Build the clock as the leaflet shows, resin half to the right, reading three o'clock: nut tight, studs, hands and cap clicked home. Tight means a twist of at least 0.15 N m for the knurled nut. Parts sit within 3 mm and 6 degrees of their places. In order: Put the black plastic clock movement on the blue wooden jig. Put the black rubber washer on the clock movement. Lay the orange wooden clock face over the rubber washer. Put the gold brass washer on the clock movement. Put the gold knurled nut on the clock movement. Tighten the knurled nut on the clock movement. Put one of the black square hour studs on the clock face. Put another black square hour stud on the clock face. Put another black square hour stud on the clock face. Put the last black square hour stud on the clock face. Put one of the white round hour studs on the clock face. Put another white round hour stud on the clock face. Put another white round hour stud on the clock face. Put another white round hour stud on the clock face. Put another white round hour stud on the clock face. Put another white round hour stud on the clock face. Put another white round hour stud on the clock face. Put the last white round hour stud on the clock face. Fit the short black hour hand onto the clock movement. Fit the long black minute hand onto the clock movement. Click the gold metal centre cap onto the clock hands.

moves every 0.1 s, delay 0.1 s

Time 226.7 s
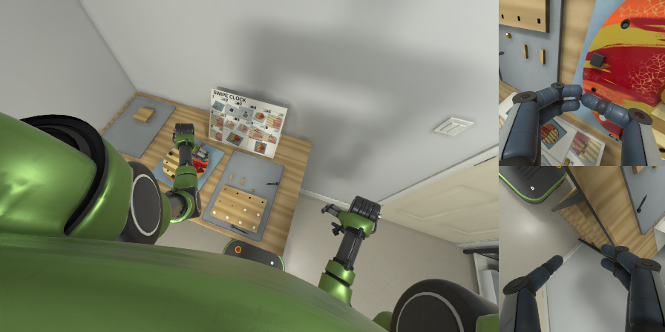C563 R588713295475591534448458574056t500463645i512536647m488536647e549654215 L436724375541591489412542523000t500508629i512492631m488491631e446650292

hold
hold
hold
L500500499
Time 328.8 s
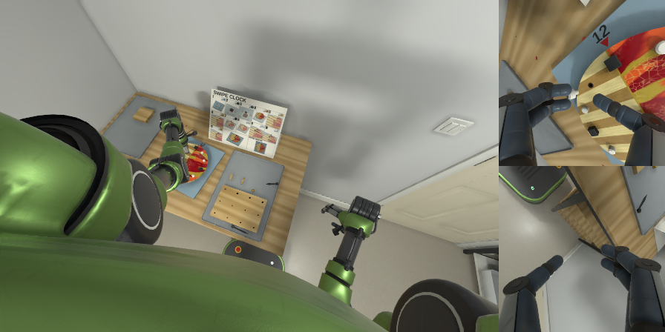C563 R588713295475591534448458574056t500463645i512536647m488536647e548654215 L409723402486591540531542415027t500523629i512478631m488479631e435638316

L501497499499485499500
L501496499498474499500
L502495500497464498500
L502494500496457497500i500500499m500500499
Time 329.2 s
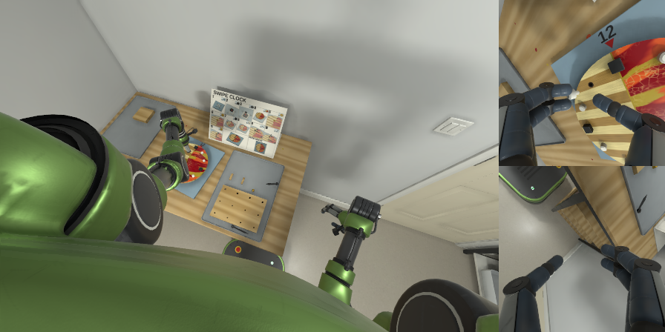C563 R588713295475591535448458574056t500463645i512536647m488536647e548654215 L409722402480591536545541421027t500523629i512479631m488479631e435637317

L502494500496452496500
L501493500496450495500
L501493500497449495500i500499500m500499500
L501493500498448494500
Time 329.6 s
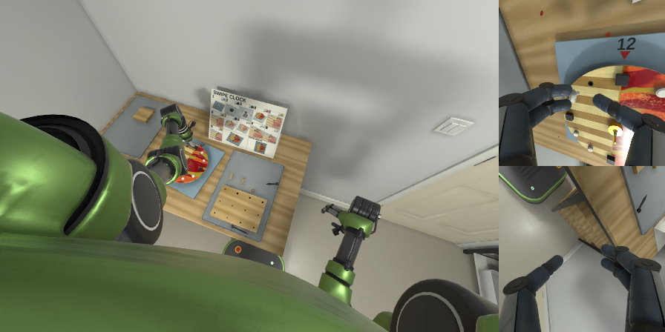C563 R588713295475591534448458574056t500463645i512536647m488536647e548654215 L409721402470593519580536451026t500523629i512479630m488479630e435634321

L501493500499448494500
L500493500499448494500
L500493500500448494500
L500496499501448494500
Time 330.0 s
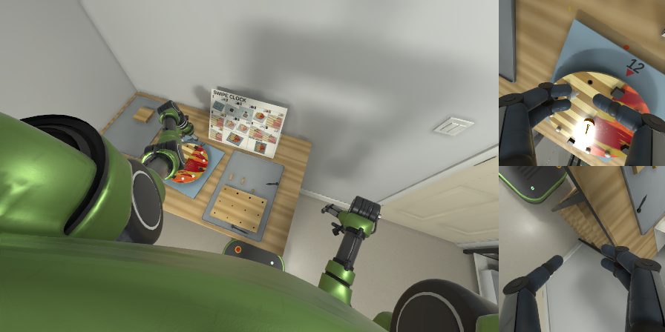C563 R588713295475591535448458574056t500463645i512536647m488536647e548654215 L409719402470595500595530500027t500523629i512479630m488479630e433631324

L500499500502448494500i500499501
L500502499503448494500
L500503499504448494500m500499501
L500504499505448495500
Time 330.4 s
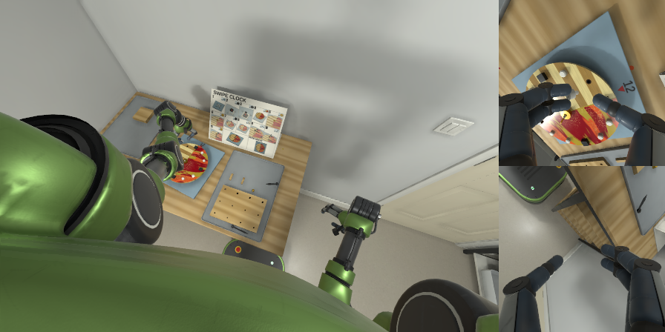C563 R588713295475591534448458574056t500463645i512536647m488536647e548654215 L409719402480597487582524552028t500523629i512478631m488478630e432631323

L500503499505450496500
L500504499505453497500
L500503499505459498500
L500502499504466499500
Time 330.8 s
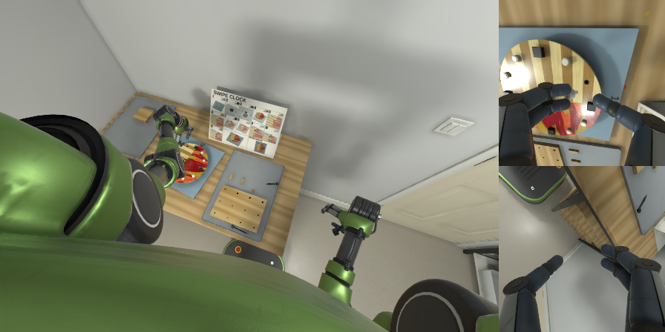C563 R588713295475591534448458574056t500463645i512536647m488536647e548654215 L409721402492598484546518587028t500523629i512478631m488478631e432635318

L500501499504474499500m500500499
L501501499503482500500
L501500499502488500500m500501499
hold
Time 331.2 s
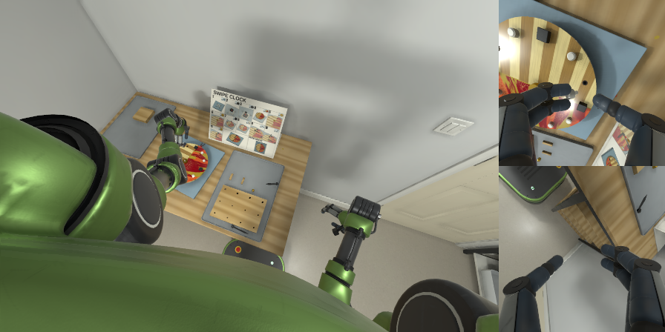C563 R588713295475591534448458574056t500463645i512536647m488536647e548654215 L409721402497599486520514597028t500523629i512478631m488478630e434638315

Li500500499
hold
hold
hold
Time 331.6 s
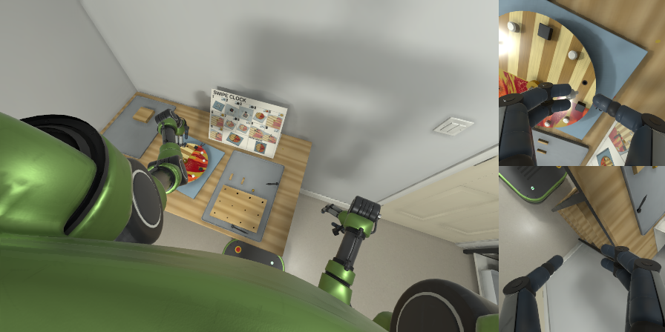C563 R588713295475591534448458574056t500463645i512536647m488536647e548654215 L409722402498599486516514598028t500523629i512478630m488478630e434639314

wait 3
Li500500501m500500501
hold
hold
L499503493i500501500m500501500
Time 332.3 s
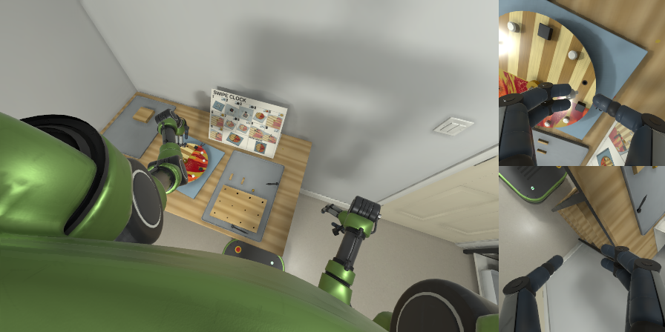C563 R588713295475591534448458574056t500463645i512536647m488536647e548654215 L409722402497599486516514598028t500523629i512478631m488478631e434639314

L498508487
L497511482500499499500
L497512482
L498511485
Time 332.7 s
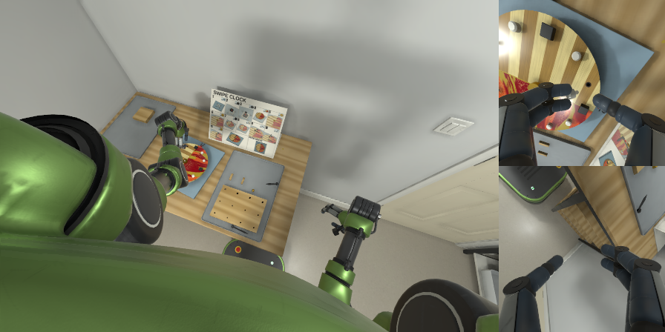C563 R588713295475591534448458574056t500463645i512536647m488536647e548654215 L408724400498599486516514598027t500523629i512479631m488479631e434640312

L499510490
L500508495
L501508497m500500499
L501506499
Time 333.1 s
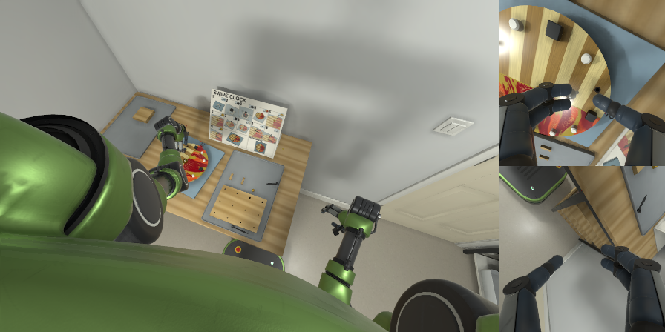C563 R588713295475591535448458574056t500463645i512536647m488536647e549654215 L408727396498599486515514598027t500523629i512479631m488479631e434641310

L501505499
L500504499i500499500
L500504498m500499500
L500503499
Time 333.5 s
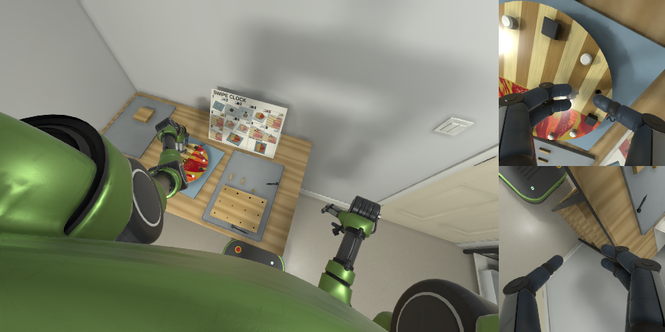C563 R588713295475591534448458574056t500463645i512536647m488536647e548654215 L408729396499599486515514598027t500523629i512479631m488479630e434641311

L500501499
L501497499
L501492499
L501485498i500500499
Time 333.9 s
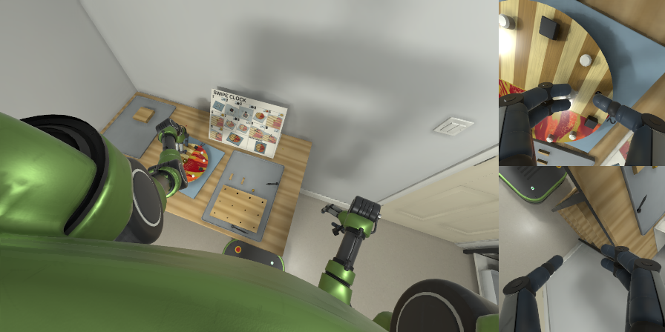C563 R588713295475591534448458574056t500463645i512536647m488536647e549654215 L408730396498599486515514598028t500523629i512478631m488478630e434640311

L500478499
L500475498
L500474498m500500501
L501477498
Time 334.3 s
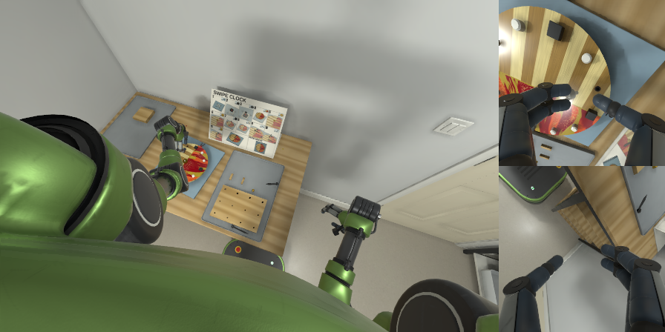C563 R588713295475591534448458574056t500463645i512536647m488536647e548654215 L408725396498599486515514598028t500523629i512478630m488478630e435642309

L501480499
L501487499m500501500
Li500501501
hold
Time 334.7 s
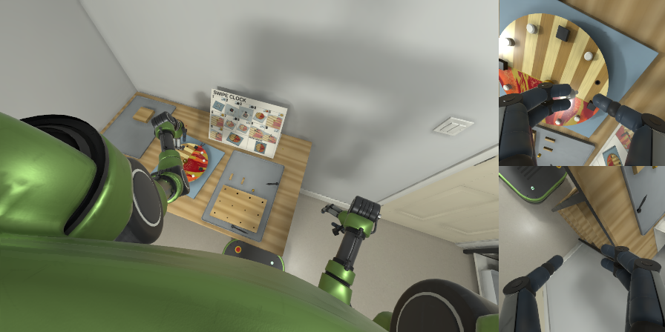C563 R588713295475591534448458574056t500463645i512536647m488536647e548654215 L408719396498599486515514598028t500523629i512478630m488478631e435643307

hold
hold
hold
hold
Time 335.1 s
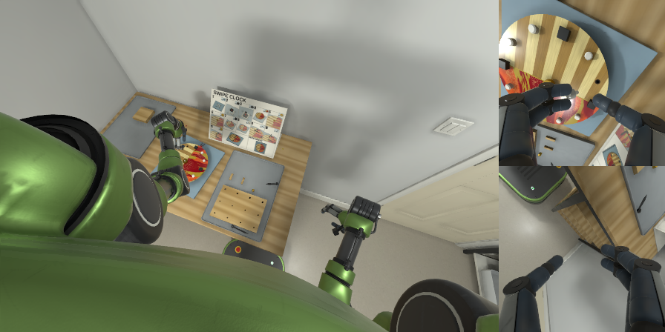C563 R588713295475591534448458574056t500463645i512536647m488536647e549654215 L408718396498599486515514598027t500523629i512479631m488479631e435643307

hold
Li500499500m500500499
hold
hold
hold
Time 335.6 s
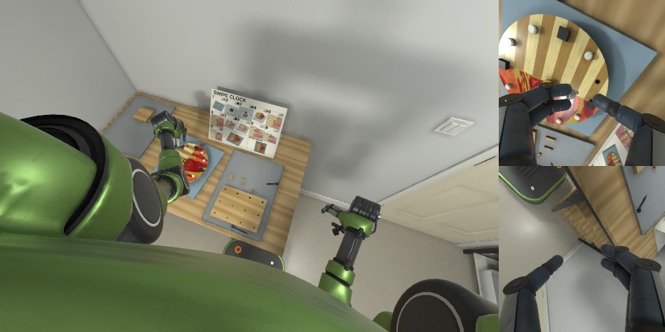C563 R588713295475591534448458574056t500463645i512536647m488536647e548654215 L408718396498599486515514598027t500523629i512479631m488479630e435643307

hold
L501501502496500501500
L501504506490500502500
L502507510484501503500
L502509513481501504500
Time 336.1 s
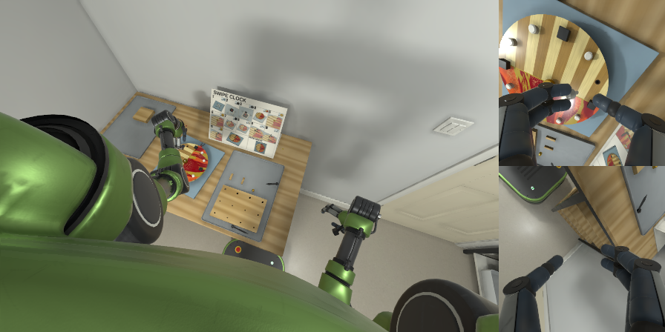C563 R588713295475591535448458574056t500463645i512536647m488536647e548654215 L408719397498598483515517597027t500523629i512478631m488479630e435642310

L501508513482501504500i500500499
L502504508485501503500m500500501
L502500502490501502500
hold
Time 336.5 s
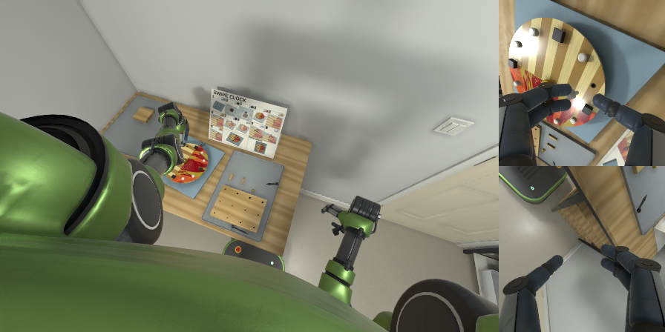C563 R588713295475591534448458574056t500463645i512536647m488536647e549654215 L408722401494593464515536592027t500523629i512479630m488479630e431625330

L502497495
hold
Li500500501
hold
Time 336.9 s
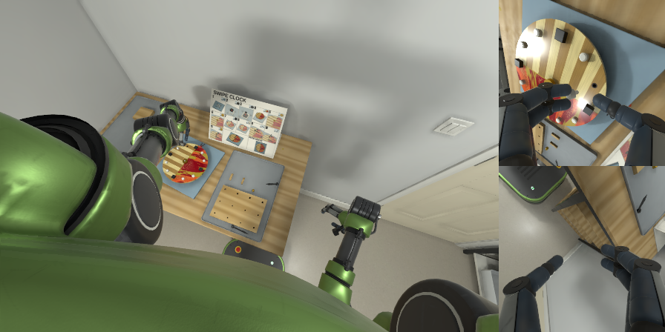C563 R588713295475591535448458574056t500463645i512536647m488536647e548654215 L408722400493591460515541590027t500523629i512479630m488478631e430616337

L501499498
Lm500500499
hold
hold
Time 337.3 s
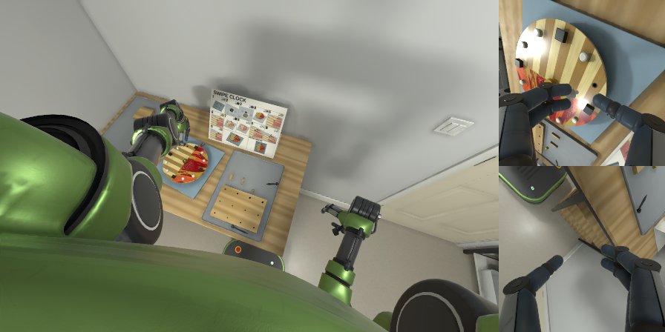C563 R588713295475591534448458574056t500463645i512536647m488536647e548654215 L408722400493591460515541590027t500523629i512478631m488478631e430615337

Le501505497
R501501498 Le503512493
R501503499 Le504520488
R501506499 Le505524486
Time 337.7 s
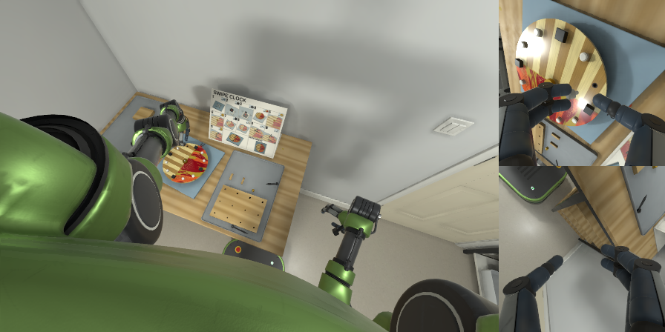C563 R588713295475591535448458574056t500463645i512536647m488536647e548654215 L408722400493591460515541590027t500523629i512478631m488479630e430617336

R500509499e501509501 Le505527486
R500511499e501511501 L501497498e505529486
R500514499e501514501 Le504530487
R500516499e501517501 Le504531487
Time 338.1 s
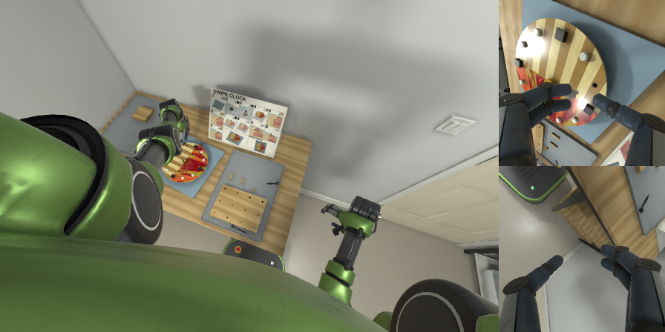C563 R588713295475591534448458574056t500463645i512536647m488536647e548654215 L408719400493591460515540590027t500523629i512478631m488478630e431623332

R501519499e501520501 Le504532489
R501521499e501522501 Le503533490
R501523498e500524501 Le503533491
R501525498e500526501 Li500500499m500500501e503534492
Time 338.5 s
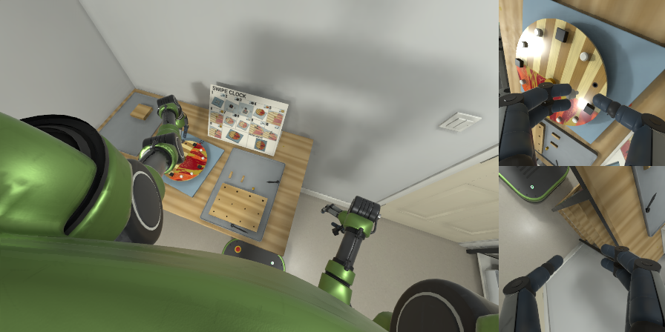C563 R588713295475591534448458574056t500463645i512536647m488536647e549654215 L408714400493592460515540590027t500523629i512478631m488479630e433628328

R500526498e500527501 Le502534493
R500528499e501528501 Le502534494
R500529499e501529501 Le502533496
R500530499e501529501 Le501532497
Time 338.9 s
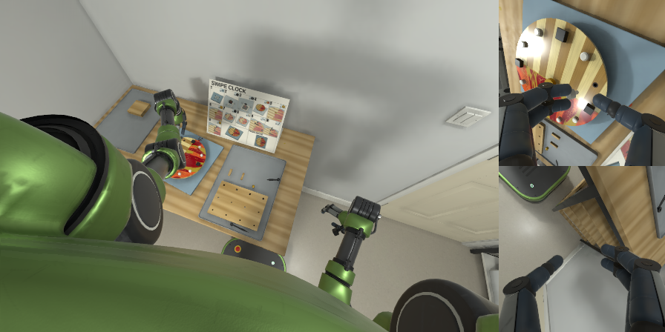C563 R588713295475591534448458574056t500463645i512536647m488536647e548654215 L408706400493592460515540590027t500523629i512479630m488478631e434630325

R501531499e501529501 Le501531498
R501532499e501529501 Li500500501e501530499
R501532499e501529501 Le500529500
R500532499e501529501 Lm500500499e500528501
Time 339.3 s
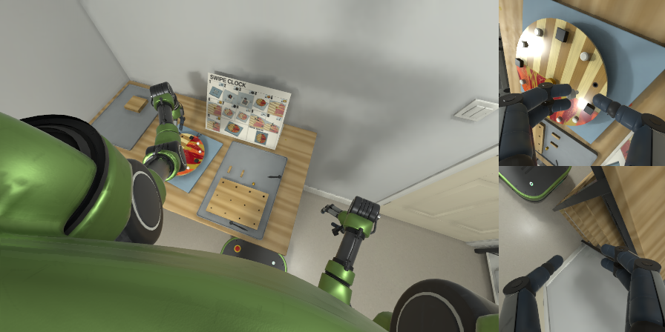C563 R588713295475591534448458574056t500463645i512536647m488536647e548654215 L408697400493592460515540590027t500523629i512478630m488478631e434632323

R500531499e501529501 Le500528502
R500530499e501529501 Le500527502
R501529499e500529501 Le499527503
R501528499e500529501 Le499526503
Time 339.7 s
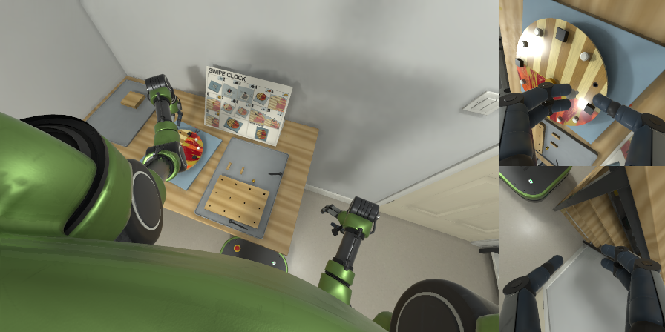C563 R588714295475591534448458574056t500463645i512536647m488536647e548654215 L408688400493592460515540590027t500523629i512478631m488479630e434632323

R501528499e500529501 Le499526504
R500527499e500529501 Le499525504
R500526499e500529501 Le499525505
R500524499e500529501 Le499524505
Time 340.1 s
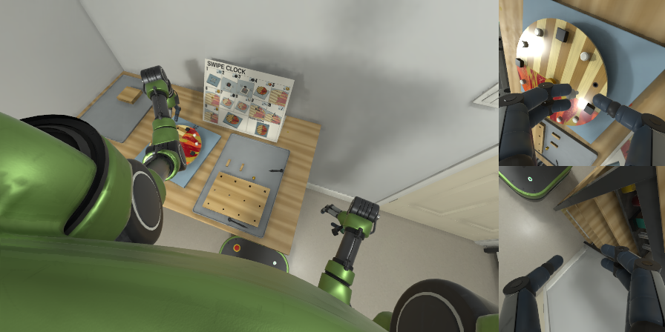C563 R588714295475591535448458574056t500463645i512536647m488536647e548654215 L408679400493592460515540590027t500523629i512478631m488478630e434631324

R500521499e500527501 Le499522505
R500519499e500523501 Le499519505
R500517499e500519501 L500499499e499515504
R501515499e500515501 L500500499e499512504
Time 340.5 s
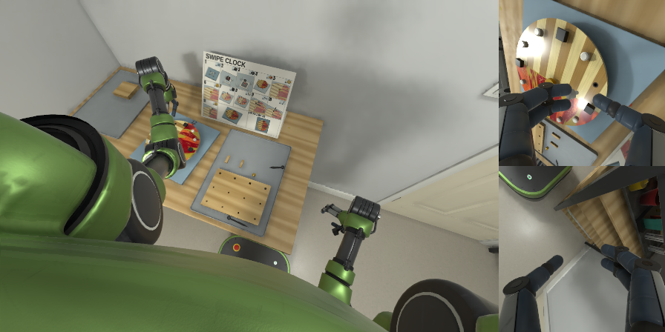C563 R588713295475591535448458574056t500463645i512536647m488536647e548654215 L408670400493591460515540590027t500523629i512478631m488478630e433630325

R501512499e500512501 Li500500499m500500501e499509503
R501509499e500509501
R500506499e500506501
hold
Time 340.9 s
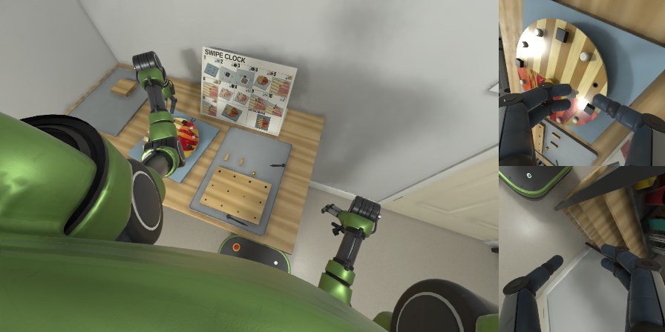C563 R588713295475591535448458574056t500463645i512536647m488536647e548654215 L408666400493591460515540590027t500523629i512479630m488478631e433629326

hold
hold
Li500500501
hold
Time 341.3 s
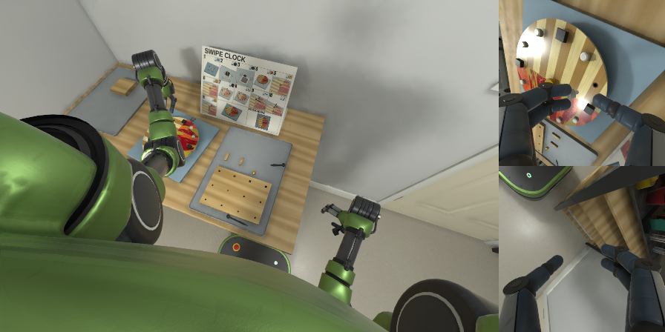C563 R588713295475591535448458574056t500463645i512536647m488536647e548654215 L408665400493591460515541590027t500523629i512479630m488478631e433629326

Lm500500499
hold
hold
L501502501496500501500
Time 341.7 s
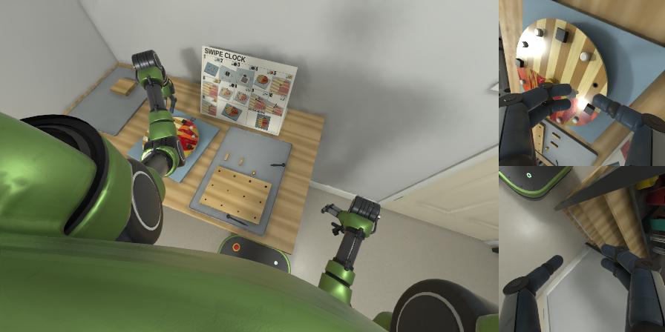C563 R588713295475591534448458574056t500463645i512536647m488536647e548654215 L408666400493591460515541590027t500523629i512478631m488479631e433629326

R501500499 L502505505491500502500
L502507509485500503500
L502509511483500503500
L502511510484500503500
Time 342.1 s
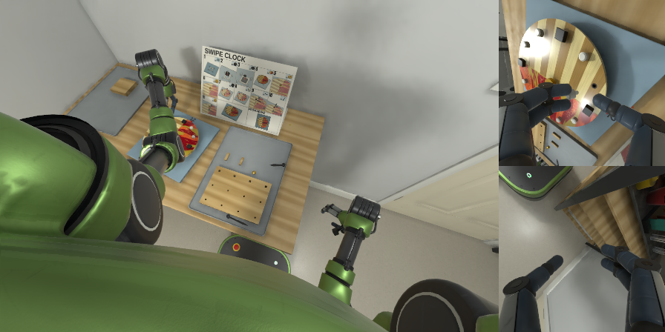C563 R588713295475591535448458574056t500463645i512536647m488536647e549654215 L409667402492588453515547587027t500523629i512478631m488478630e433625330

L502512507488501502500
L502512503492501501500
L501512500
L501509499
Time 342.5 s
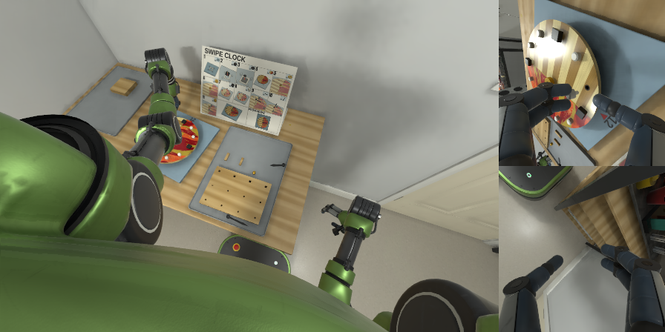C563 R588713295475591534448458574056t500463645i512536647m488536647e548654215 L409671404490579440514561578027t500523629i512478631m488478630e433614339

Li500500499
hold
Lm500500501
hold
